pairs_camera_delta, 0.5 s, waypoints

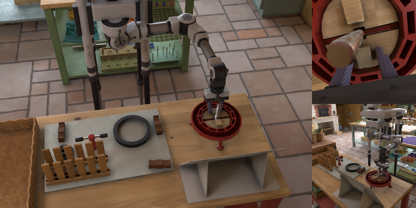R 287 31 1773, 2 79 61, -99 12 -11, 42. Base. Camera 1439, 0 -67 -74

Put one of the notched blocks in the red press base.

position x=-1 y=-40 z=-39 rotation rx=+0.0 ry=+3.0 rz=+3.3 | base forward=+0 left=+0 turn_left=+0.0
